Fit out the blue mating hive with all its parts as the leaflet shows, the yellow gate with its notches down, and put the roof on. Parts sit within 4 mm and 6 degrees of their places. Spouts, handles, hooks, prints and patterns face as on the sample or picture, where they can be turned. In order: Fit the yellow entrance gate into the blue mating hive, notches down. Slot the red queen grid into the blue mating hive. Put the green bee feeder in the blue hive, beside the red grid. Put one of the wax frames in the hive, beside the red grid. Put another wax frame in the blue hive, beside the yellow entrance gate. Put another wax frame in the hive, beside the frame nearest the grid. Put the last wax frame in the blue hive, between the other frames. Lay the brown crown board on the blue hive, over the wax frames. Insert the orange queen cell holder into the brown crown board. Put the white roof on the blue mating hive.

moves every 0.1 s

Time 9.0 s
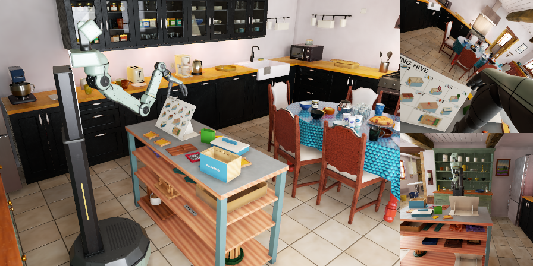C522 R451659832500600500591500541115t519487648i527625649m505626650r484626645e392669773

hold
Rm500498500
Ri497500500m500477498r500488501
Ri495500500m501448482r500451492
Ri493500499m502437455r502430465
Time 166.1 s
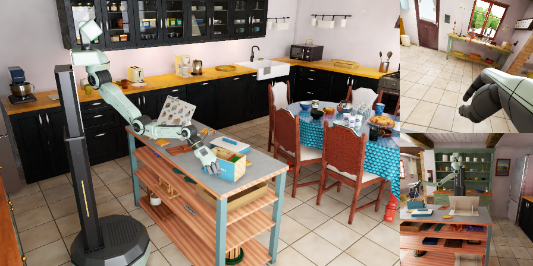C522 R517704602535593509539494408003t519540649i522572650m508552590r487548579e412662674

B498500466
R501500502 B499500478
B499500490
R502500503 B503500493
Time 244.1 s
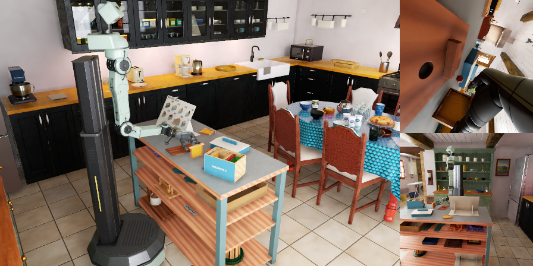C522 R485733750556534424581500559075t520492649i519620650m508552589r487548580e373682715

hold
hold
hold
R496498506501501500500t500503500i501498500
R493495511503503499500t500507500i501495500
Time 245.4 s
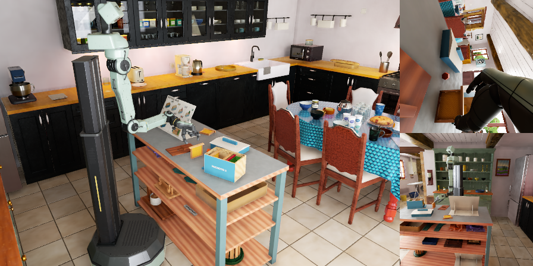C522 R482722753522567429596474506039t520517649i520599650m508552589r487548580e382682725

R508483489518520496500t500509500i500489500
R508483488518520496500t500502500i500489500
R508484488518520496500t500502500i500495500
R508485488519520496500t500503500i500496500
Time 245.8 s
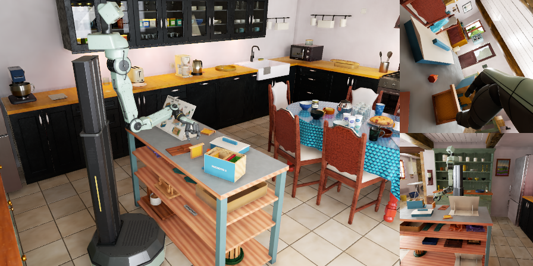C522 R485715749507585448591472468026t520524649i520587650m508552589r487548580e387681729

R507487488519520496500t500499500
R507490488518520496500t500505499i500493499m500500499r500500499
R507493488517520496500t500501500i500499500m500500501r500500501
R506497489517519496500t500502500i500501500r500500501
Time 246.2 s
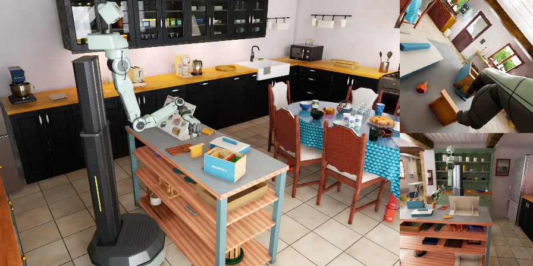C522 R488711745501596473574482435021t520527648i520582650m508552589r487548579e393680730

R504501491515516496500
R503504492513514497500
R502508494510511498500
R502511495507507499500r500500499
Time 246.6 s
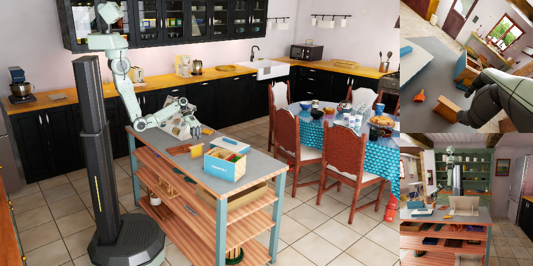C522 R490713742501600494557494418022t520527649i520585650m508552590r487548580e395680729

R501510497503504499500
R500507499
R499504501500500500500
hold
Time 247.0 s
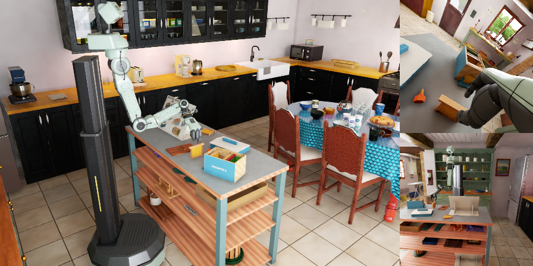C522 R490717742502600497554496416022t520527649i520585650m508552590r487548579e394680728

R500499500
hold
hold
hold
R500506500500499500500t500503500i500497500
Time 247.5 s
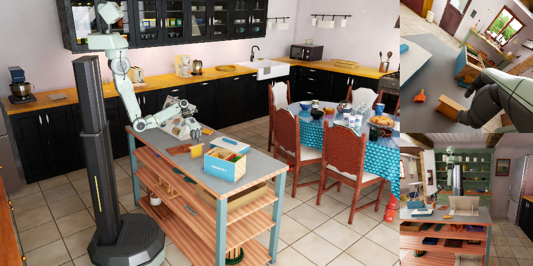C522 R490716742502600497554496416022t520527649i520585650m508552590r487548579e394680728

R500512499t500505500i500495500
R500515499500499500500
R501515500t500502500i500498500m500500499
R501513500t500509498i501491498m500500497r500500498
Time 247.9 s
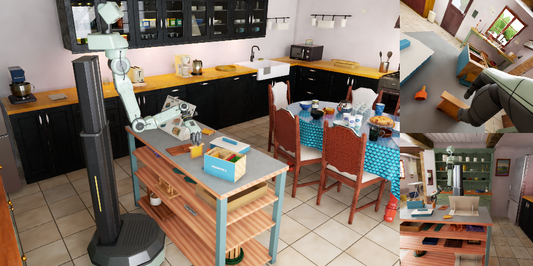C522 R490723741502600497555496417015t520532649i520580650m508552590r487548579e393680727

R500510500t499502500i500498500m499500500r500500501
Rt500505499i501494499m500500499r500500499
Rt500497501i500503501m500500501r500500501
Rm500500501
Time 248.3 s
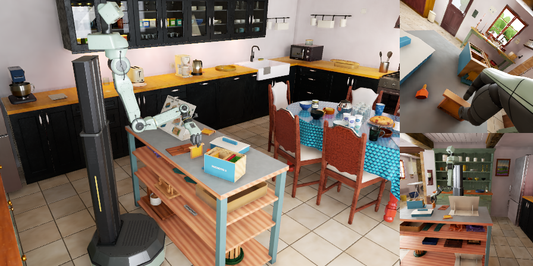C522 R490725741502600497555496417008t520536648i521575649m508552588r487548579e393680727

Ri499503501
Rt500501500i500499500
Rt500505500i500495500
hold
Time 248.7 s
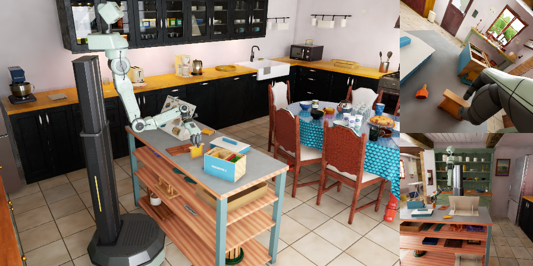C522 R490725741502600497555496417007t520537649i521575650m508552590r487548579e393680727

Rt500505500i500495500
Rt500504500i501495500
Rt500501500i500499500
Rt500505498i501495498m500500499r500500499
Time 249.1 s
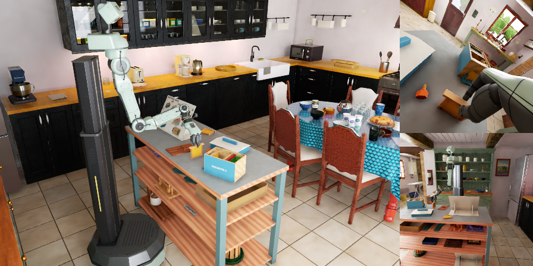C522 R490725741502600497555496417005t520539649i521573651m508552590r487548579e393680727

Rt501510497i502490497m500499496r500500496
Rt501512496i502488496
Rm500500496r500500496
Rt501512496i501488496m500500496r500500497
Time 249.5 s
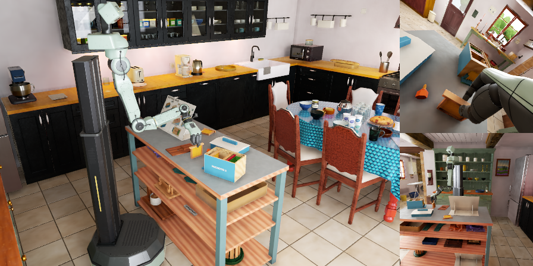C522 R490725741502600497555496417002t520540648i522571650m508552585r487548575e393680727

Rm500500496r500500497
R500500500m500500496r500501497
R500499500
R500493500m500500496r500501497
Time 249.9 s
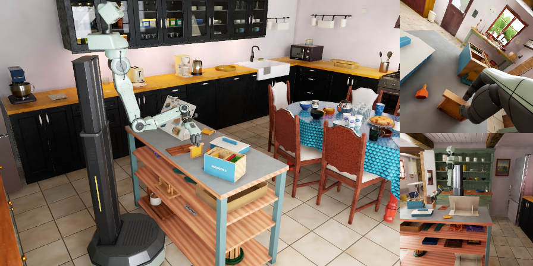C522 R490725741502600497555496417002t520540648i521571650m508552580r487549571e393680727

R501485499
R506475493500500499500m500501497r500501497
R512467486
R519462477500499498500
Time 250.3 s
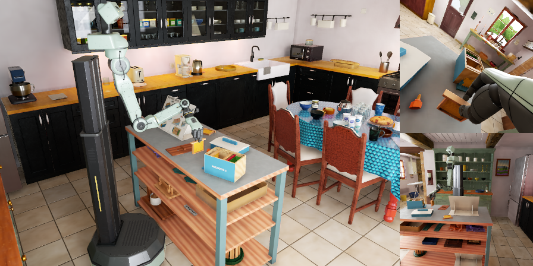C522 R494712737503600497555496417003t520540648i521571650m508553577r487550568e395680728

R523461470499497498500t502512497m500501499r500502499
R526462465499494500500
R527464463499491501500
R528466461500491501500
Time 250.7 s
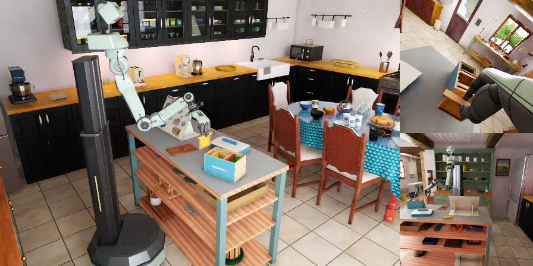C522 R506696721503600497564496423003t520540648i521571650m508554576r487552567e404678726

R529469460500492501500
R532473459500493501500
R533478459500495501500
R533485458500495500500
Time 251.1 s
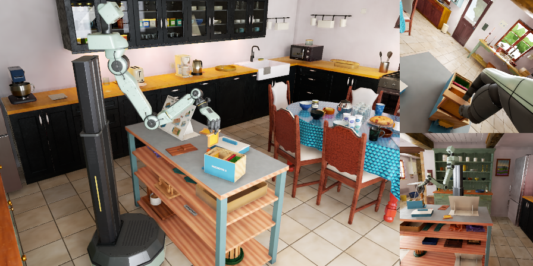C522 R520685703501600498571498430003t520540648i521571650m508554576r487552567e419672721

R532492458499495499500
R527500463499495499500
R521506470500495499500
R515511479500496499500
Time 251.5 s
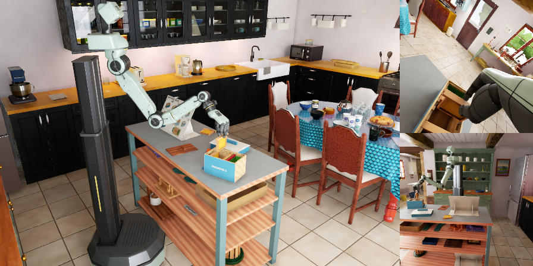C522 R532685687501600498577498436003t520540648i521571650m508554576r487552567e428667713

R509514487500497499500
R504512495
R501508500
hold
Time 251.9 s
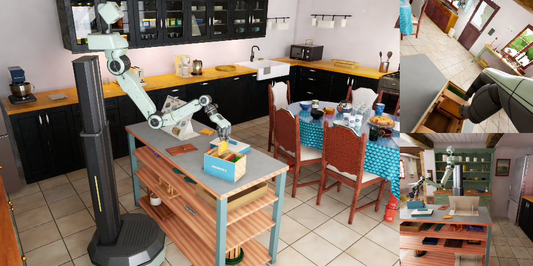C522 R534690685502600498578498438003t520540648i521571650m508554576r487552567e428667711

hold
R500500500
R500500500500500499500
hold
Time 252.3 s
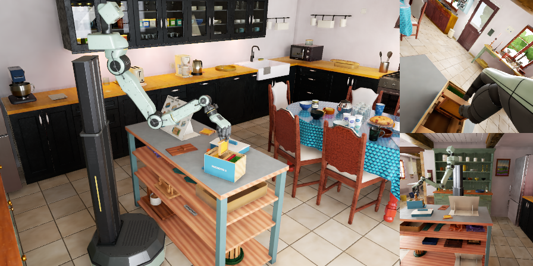C522 R534690685503600498578497438003t520540648i521571650m508554576r487552567e427668711

hold
hold
R500507500499500500500
R500514500
R499519501498501498500
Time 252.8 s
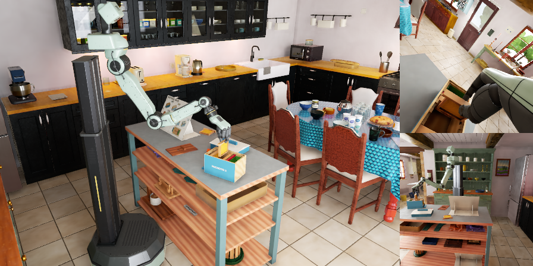C522 R534693685503600497578496438003t520540648i521571650m508554576r487552567e426668712

R499523501497501496500
R499528501497500495500
R498530501497500495500
R499527500496500495500
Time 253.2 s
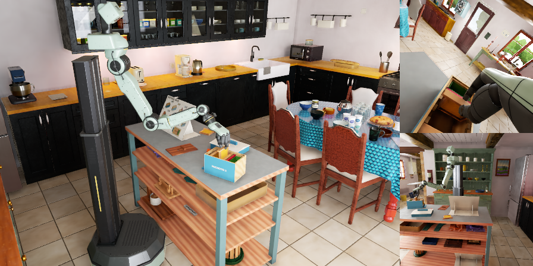C522 R533705685509599493577488437003t520540648i521571650m508554576r487552567e419672713

R500522500496500495500
R500515500498500496500
R500508500
hold
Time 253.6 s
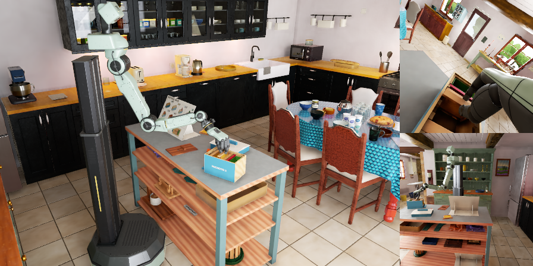C522 R534712685514598490576482438003t520540648i521571650m508554576r487552567e415674714

hold
R500500500
hold
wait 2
R500503499499499500500
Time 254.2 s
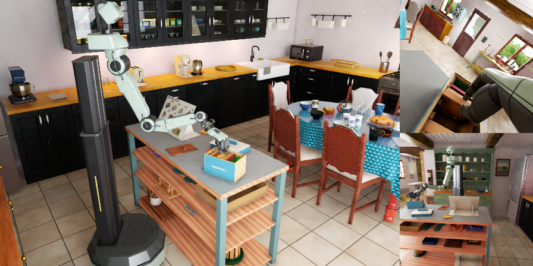C522 R534712685514598490576482438003t520540648i521571650m508554576r487552567e415674714

R500506498498499501500
R500506499
R501504500
R500502501501500499500
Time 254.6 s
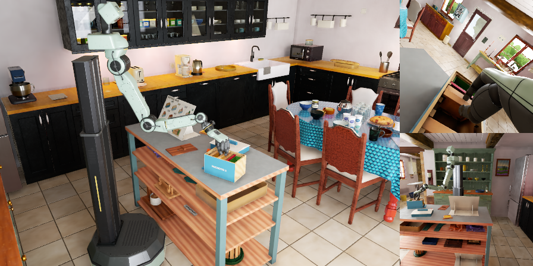C522 R534714685514598488577482439003t520540648i521571650m508554576r487552567e415674714

R499500502
R498501502501500499500
R498501502
R497500501
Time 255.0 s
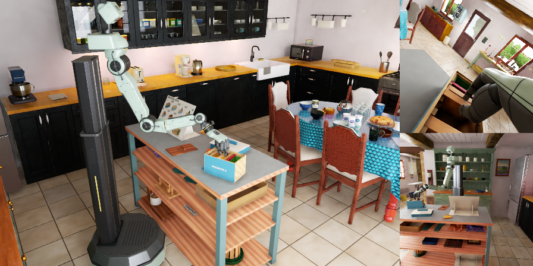C522 R533715685515598489577482439003t520540648i521571650m508554576r487552567e414675714

R497501501
R499504501501500501500
R500506500501500502500
R500505500
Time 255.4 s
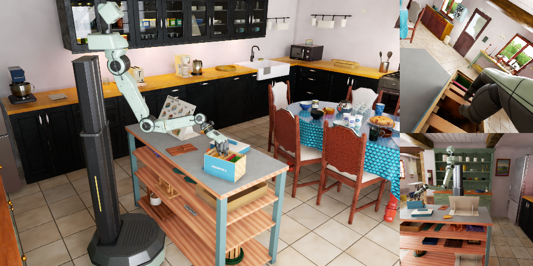C522 R533716686514599490577483438003t520541648i521572650m508554576r487552567e414675714

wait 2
Rt501508498i501490497
Rt500503499i500497499
Rt500499500i500501500
hold
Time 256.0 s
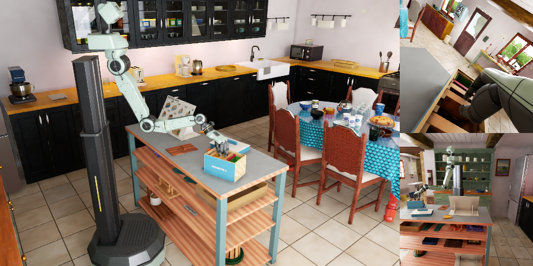C522 R533717686513599490577483438004t520540648i521573650m508554576r487552567e414675714

Rt500499500i500501500
Rt500499500i500501500
Rt500498500i499502500
hold
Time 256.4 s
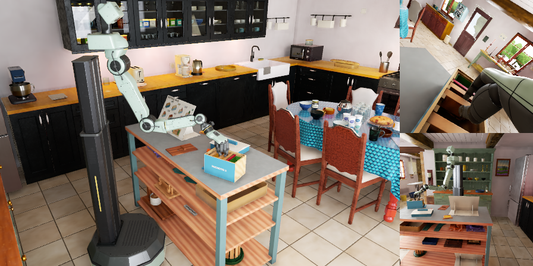C522 R533716686513599490577483438006t520539648i521574650m508554576r487552567e414675714

R500499499
R500493499i500502500
R500488500
R500486500i500501500m500500502r500499502
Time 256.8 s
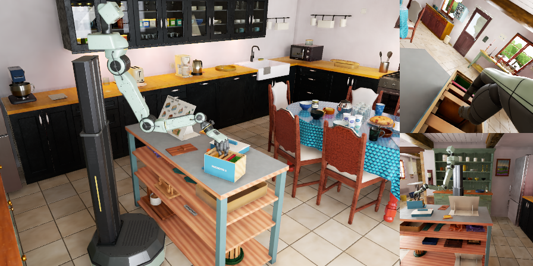C522 R533714686513599490577483438008t520538648i521576650m508554576r487552567e414675714

R500487500t500499500m500498505r500497507
R500492500m500497506r500497508
Rm500501506r500498508
Rm500500505r500499505
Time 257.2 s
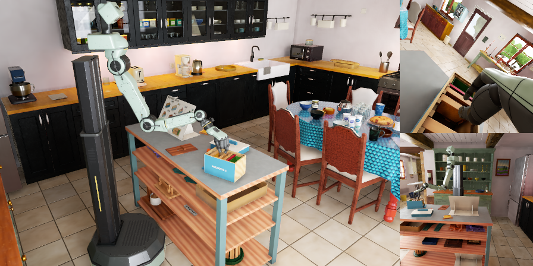C522 R533710686514599490577483438008t520537648i521577650m508552582r487549576e414674714

Rr500500504
Rm500500503
Rm500500503
hold
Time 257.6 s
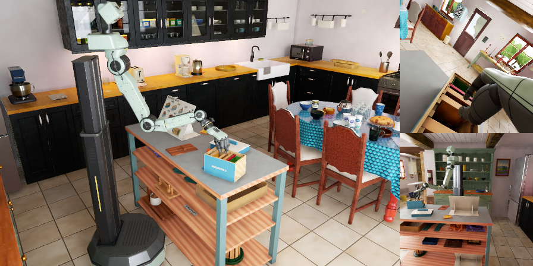C522 R533710686513599490577483438008t520537648i521577650m508552587r487549579e414674714

Rm500500503
hold
hold
hold
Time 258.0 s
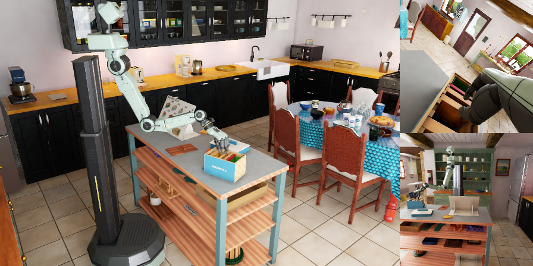C522 R533710686513599490577483438008t520537648i521577650m508552590r487549580e414674714

R500499500t500498500i500501500
R500492502t500495501i499504500
R499484505500499501500t500492501i499507500
R495474515501497502500t500490500i499510500
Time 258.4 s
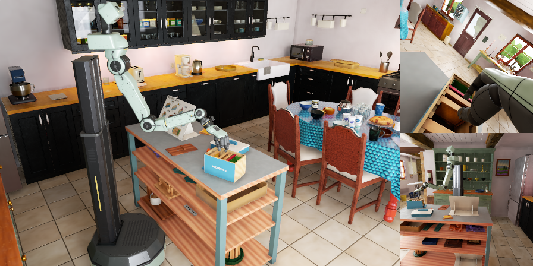C522 R532707687513599490578484439015t519532649i520580650m508552590r487549580e415674714

R490467526501495503500t500489500i499511500
R486465536501493504500t500488500i499511500
R484466544501492505500t500488500i500511500
R482468549501491506500t500489500i500511500
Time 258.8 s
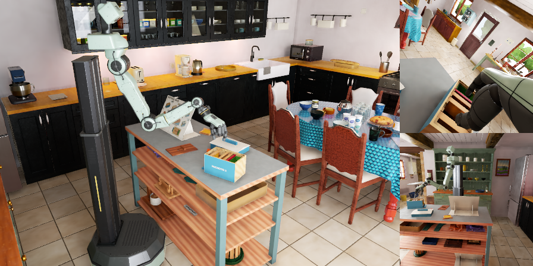C522 R527692702509599493584488447036t519518649i519594650m508552590r487549580e415674718

R482471552502491506500t500489500i500511500
R481474553502491506500t500489500i500510500
R481476553502491506500t500489500i500510500
R481479553502491507500t500489500i500510500
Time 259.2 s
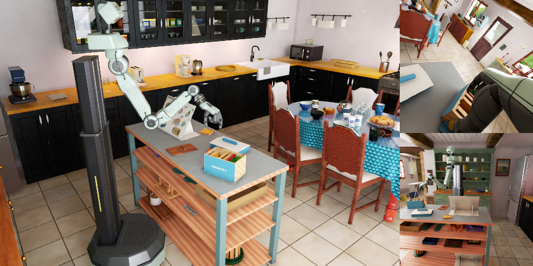C522 R518680725502600495591496458057t519504649i519608650m508552590r487549580e417673725

R481483553502491507500t500489500i500511500
R483490549502491506500t500492500i500508500
R485497541502492505500
R489506529502494504500
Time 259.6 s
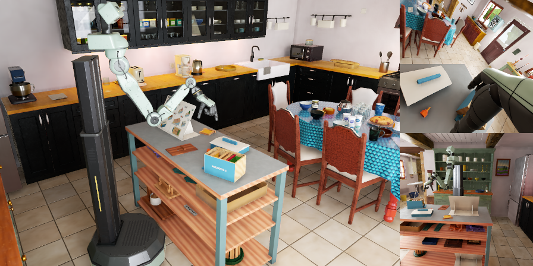C522 R510675746495600497596504471074t519492649i519620650m508552590r487549580e419671732

R493512519501496503500
R497512509
R500507503
R500503501
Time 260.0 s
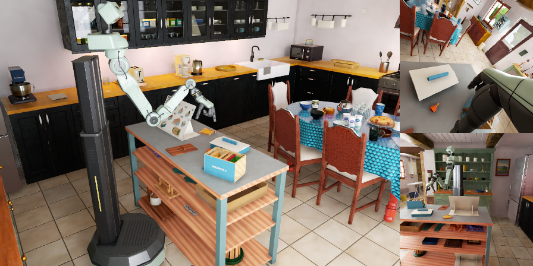C522 R508679751492600497596507474074t519492649i519620650m508552590r487549580e417672733

hold
hold
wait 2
R500501499
R500505500e501504500
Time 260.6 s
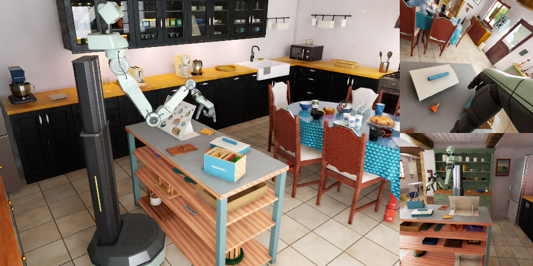C522 R508680751492600497596507474074t519492649i519620650m508552590r487549580e417672733

R500510500e501510500
R500514500e501515500
R500518500e501518500
R500523500e499521499
